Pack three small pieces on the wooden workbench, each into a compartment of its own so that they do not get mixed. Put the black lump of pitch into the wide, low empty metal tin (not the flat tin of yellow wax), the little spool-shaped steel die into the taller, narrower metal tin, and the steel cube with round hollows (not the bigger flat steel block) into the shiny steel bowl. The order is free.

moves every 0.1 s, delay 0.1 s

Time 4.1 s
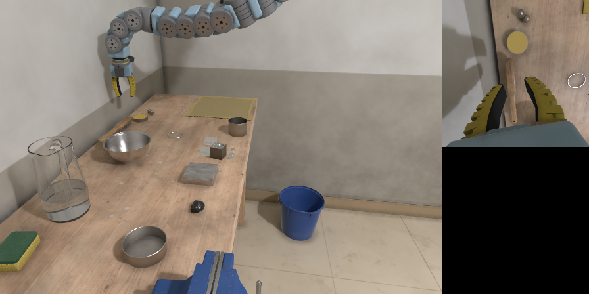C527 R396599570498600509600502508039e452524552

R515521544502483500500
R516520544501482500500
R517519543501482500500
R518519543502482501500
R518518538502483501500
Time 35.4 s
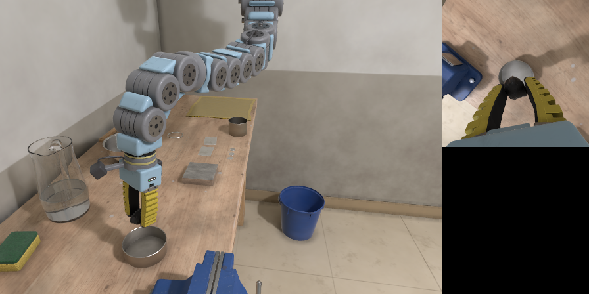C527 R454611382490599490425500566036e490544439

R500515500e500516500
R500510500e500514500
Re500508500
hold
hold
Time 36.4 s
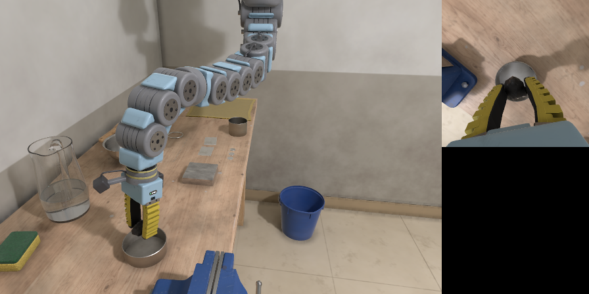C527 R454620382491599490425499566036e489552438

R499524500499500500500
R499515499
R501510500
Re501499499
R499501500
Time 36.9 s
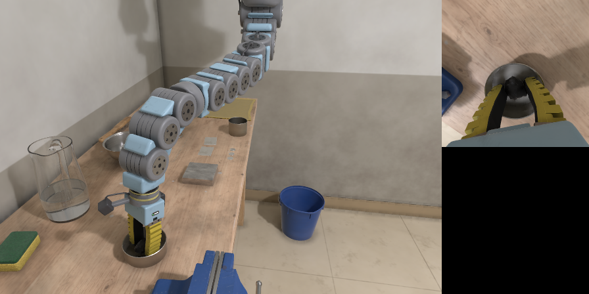C527 R454632383491599490425500566036e488556438

hold
hold
R500500499500499500510
R500500499500499500508
R500500500500500500500
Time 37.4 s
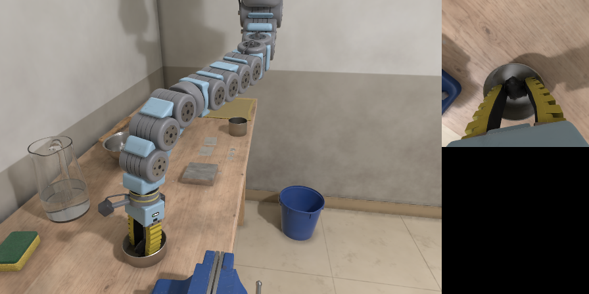C527 R454633383491599490425500566039e488555437

hold
hold
hold
R500491500
R500481500
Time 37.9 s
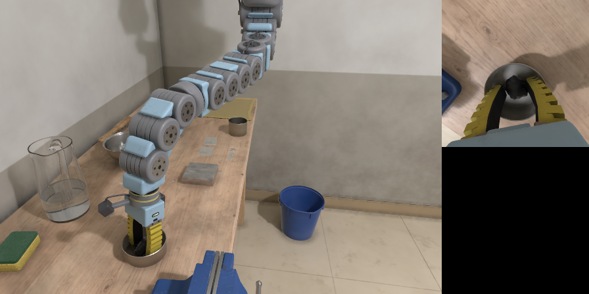C527 R454632383491599490425500566041e488555437

R500474500
R499472500
R500483500
R501495500
hold
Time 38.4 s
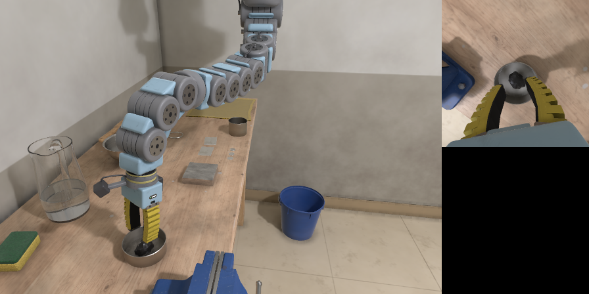C527 R454621382491599489425500566041e489553439

hold
R500480499500500500540
R500461500500500500540
R500454499500500500540e502473497
R499459500501500500529
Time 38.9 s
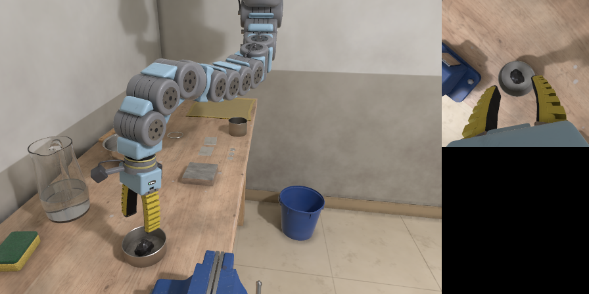C527 R454610382490599489424500566072e489550439

R500474500
R499491500
R500501502
hold
hold
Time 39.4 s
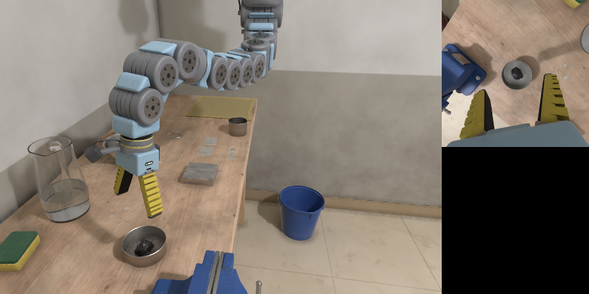C527 R454601382491599490424500566092e490542438

hold
hold
hold
hold
hold
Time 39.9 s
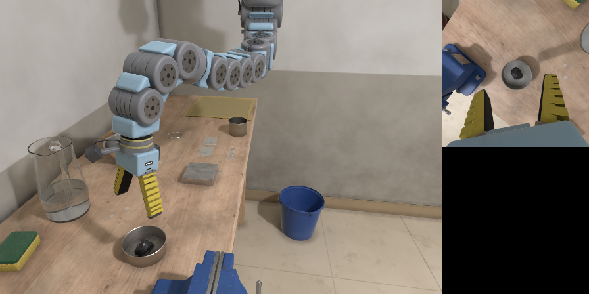C527 R454601383491599490424500566092e490542438

hold
hold
hold
hold
hold
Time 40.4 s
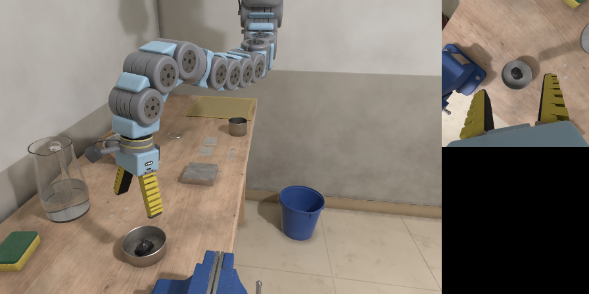C527 R454601383491599490424500566092e490542438

done
